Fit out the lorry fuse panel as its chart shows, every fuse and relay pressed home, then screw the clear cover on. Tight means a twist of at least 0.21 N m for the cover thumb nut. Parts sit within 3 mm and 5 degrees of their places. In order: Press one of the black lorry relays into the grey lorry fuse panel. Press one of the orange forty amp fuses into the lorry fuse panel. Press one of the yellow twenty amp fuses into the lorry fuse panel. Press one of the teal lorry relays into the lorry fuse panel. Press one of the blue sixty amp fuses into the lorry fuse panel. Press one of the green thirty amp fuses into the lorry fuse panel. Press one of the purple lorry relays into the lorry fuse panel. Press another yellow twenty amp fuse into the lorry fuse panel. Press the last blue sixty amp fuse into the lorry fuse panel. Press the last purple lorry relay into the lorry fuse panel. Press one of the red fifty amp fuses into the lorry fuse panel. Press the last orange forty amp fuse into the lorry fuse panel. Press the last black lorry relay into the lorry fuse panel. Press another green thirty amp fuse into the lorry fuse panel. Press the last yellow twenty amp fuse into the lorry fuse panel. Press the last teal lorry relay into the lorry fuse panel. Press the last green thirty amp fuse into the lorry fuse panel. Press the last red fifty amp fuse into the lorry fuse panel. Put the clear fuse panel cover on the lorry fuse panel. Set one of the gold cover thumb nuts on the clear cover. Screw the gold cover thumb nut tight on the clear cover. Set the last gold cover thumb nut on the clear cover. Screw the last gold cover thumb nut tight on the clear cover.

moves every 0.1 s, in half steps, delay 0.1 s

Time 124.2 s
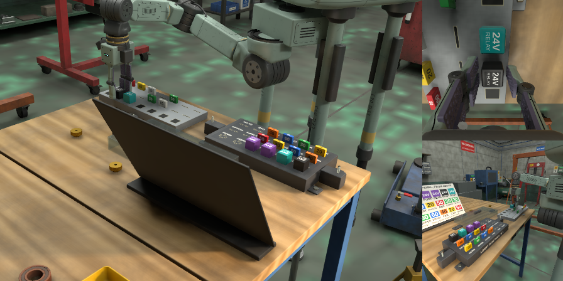C528 R438646599500600500436500423039e485606673

hold
hold
hold
hold
hold
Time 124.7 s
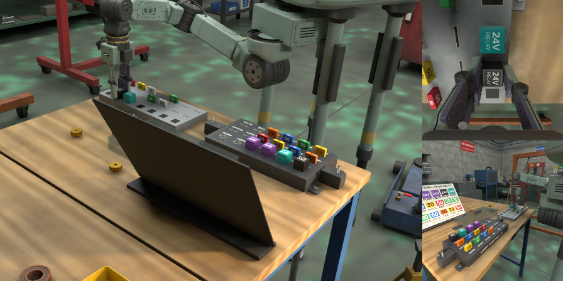C528 R438646599500600500436500423027e485606673

hold
hold
R500498500
R500486500e504484498
R502470500
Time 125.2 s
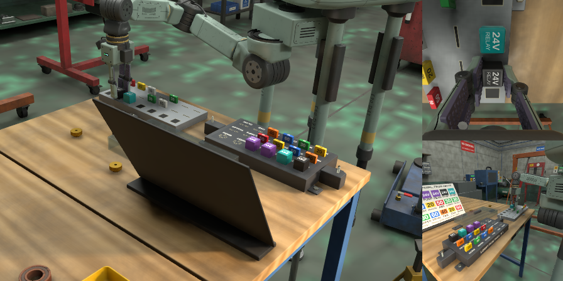C528 R438645599500600500436500423027e485605673

R509444493
R522428480
R545434462e500456480
R565454446e500456478
R576476437e496468476
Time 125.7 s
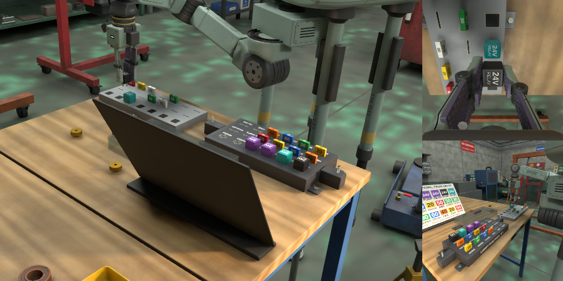C528 R448629591500600500436500423027e486595669

R578494433e492476475
R580500430e487478471
R580500432e487474465
R582502432e486472461
R582502430e473486450
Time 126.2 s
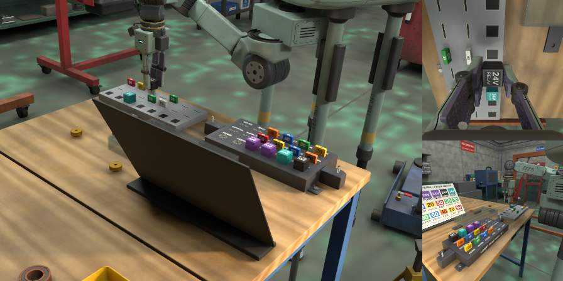C528 R470628573499600500436500423027e483587660

R582500430e462500441
R580500432e456508434
R582500430e459502423
R580500432e462502415
R582502430e465500407
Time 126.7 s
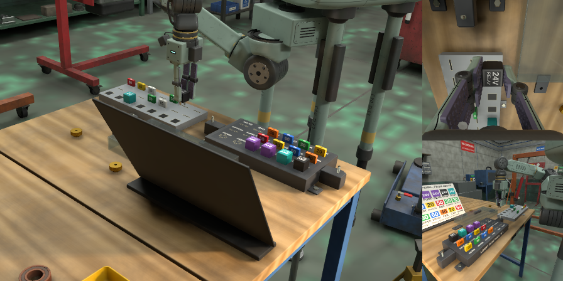C528 R492628554500600500436500423027e473587640

R580500432e471502402
R582500432e478498396
R580502430e484502391
R576506433e492504392
R575514437e496512394
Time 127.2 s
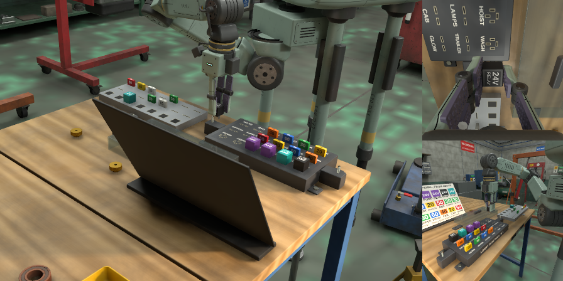C528 R514629536500600501436500423027e468587611

R560528450e494526410
R539542468
R517538486
R506526495
hold
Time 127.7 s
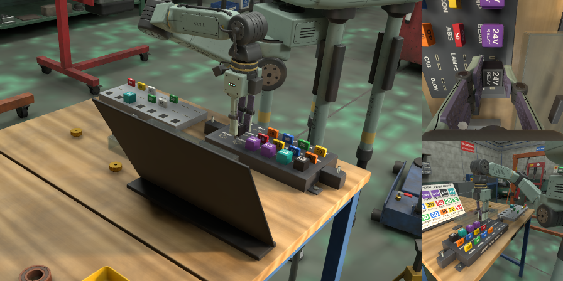C528 R524638528500600500436500423027e467591597

R498504500
hold
hold
R502504500
R502510500
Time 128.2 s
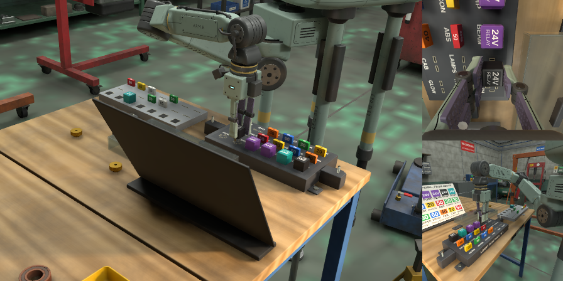C528 R524638528500600500436500423027e467592597

R500518500
R500526500
R500534500
R500542500
R500542500
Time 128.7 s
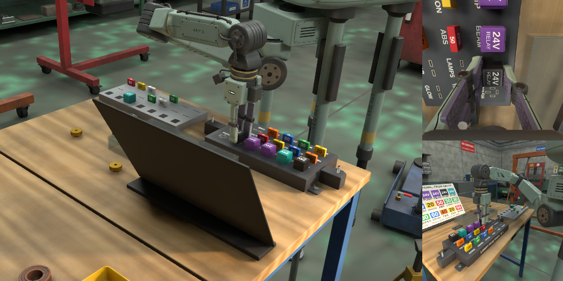C528 R524642529500600499436499423027e466594597

hold
hold
R500516500e498502504
R500500500e502492504
R500496500
hold
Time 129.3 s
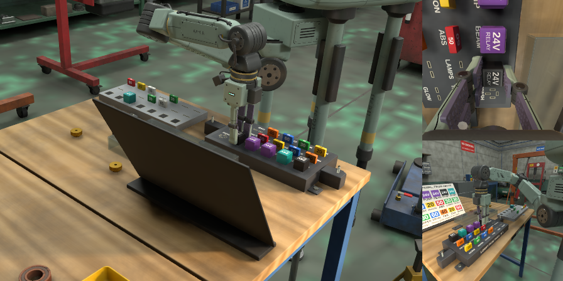C528 R524642529500600499436499423027e466593597

hold
R500496500500498500512
hold
hold
hold
hold
